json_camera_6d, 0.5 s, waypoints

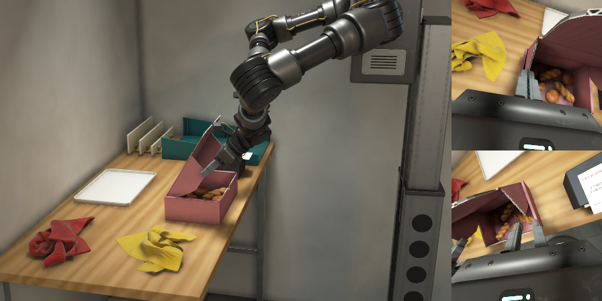R 26 -32 2044, -53 81 27, 37 -7 93, 23. L -60 65 1836, -70 61 37, 20 -33 92, 2. Base. Camera 828, 0 -95 -33
{"right": {"position": [0.026, -0.032, 2.044], "rotation": [-0.766, -0.588, 0.261, 0.370, -0.071, 0.926], "gripper": 0.023}, "left": {"position": [-0.060, 0.065, 1.836], "rotation": [-0.684, -0.721, -0.105, 0.203, -0.327, 0.923], "gripper": 0.002}, "base": [0.000, 0.000, 0.000]}

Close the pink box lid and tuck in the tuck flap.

{"right": {"position": [0.036, -0.087, 2.014], "rotation": [-0.704, -0.407, 0.582, 0.584, 0.135, 0.800], "gripper": 0.037}, "left": {"position": [-0.060, 0.066, 1.836], "rotation": [-0.688, -0.717, -0.107, 0.200, -0.330, 0.923], "gripper": 0.003}, "base": [0.000, 0.000, 0.000]}
